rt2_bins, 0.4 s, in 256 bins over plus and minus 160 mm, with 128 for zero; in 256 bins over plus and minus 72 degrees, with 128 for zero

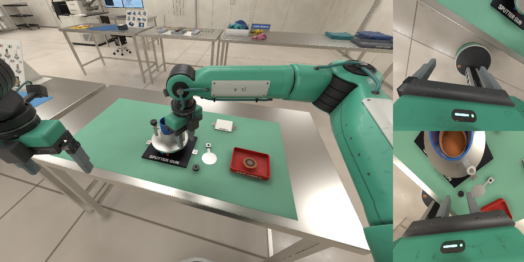R 500 23 126, 0 0 -100, 71 -70 0, 40. L 347 299 207, 0 0 -100, 0 -100 0, 110. Camera 138 -1 503, 74 -2 -68, -3 -100 0

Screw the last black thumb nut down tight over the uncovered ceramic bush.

0 108 105 75 128 128 193 163 128 128 128 128 128 128 0
